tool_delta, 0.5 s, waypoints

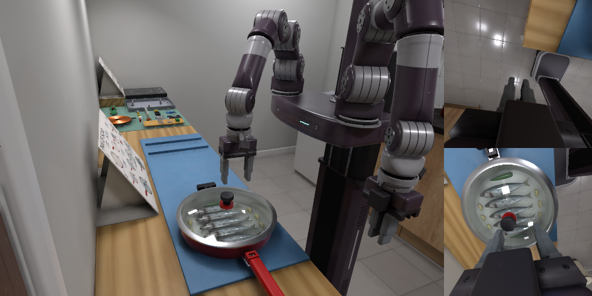R 49 396 726, -1 100 0, 95 1 30, 60. L 351 405 497, 0 100 0, -36 0 93, 15. Base. Camera 577, 1 39 92, 100 -2 0

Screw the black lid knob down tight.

R502539443500499386500 L500500500500500501500 B500500500
